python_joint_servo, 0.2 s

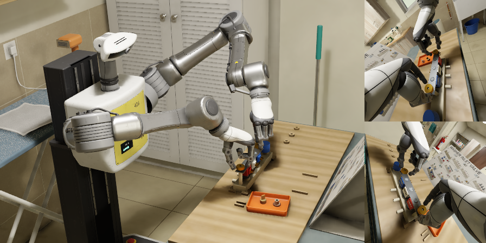R joints 108 69 -92 126 80 -48 50, 598 -99 110, 3 1 -100, 78 62 2, 16, tips 15 27 134, 16 73 135, 7 46 74, -11 45 66. L joints 117 63 -101 119 100 -36 24, 599 58 111, 1 -2 -100, -56 83 -2, 17, tips 15 -28 134, 16 -74 135, 7 -48 74, -11 -43 67. Torso joints 534. Base. Camera 1184 -1476 954, -45 79 -42, 88 47 -6
right.servo_j([1.881, 1.202, -1.606, 2.202, 1.401, -0.843, 0.881])
right.gripper.move(0.016)
right.move_thumb(0.015, 0.027, 0.134)
right.move_index(0.016, 0.073, 0.135)
right.move_middle(0.007, 0.046, 0.074)
right.move_ring(-0.011, 0.045, 0.066)
left.servo_j([2.035, 1.103, -1.763, 2.083, 1.754, -0.620, 0.416])
left.gripper.move(0.017)
left.move_thumb(0.015, -0.028, 0.134)
left.move_index(0.016, -0.074, 0.135)
left.move_middle(0.007, -0.048, 0.074)
left.move_ring(-0.011, -0.043, 0.067)
torso.move(0.534)
base.move(0.000, 0.000, 0.000)

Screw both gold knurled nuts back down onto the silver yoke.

right.servo_j([1.844, 1.203, -1.534, 2.080, 1.799, -0.755, 0.238])
right.move_thumb(0.015, 0.028, 0.134)
right.move_index(0.016, 0.074, 0.135)
right.move_middle(0.006, 0.047, 0.079)
right.move_ring(-0.011, 0.044, 0.071)
left.servo_j([2.073, 1.094, -1.834, 2.189, 1.332, -0.723, 1.104])
left.move_index(0.016, -0.073, 0.135)
left.move_middle(0.006, -0.048, 0.075)
left.move_ring(-0.011, -0.043, 0.071)
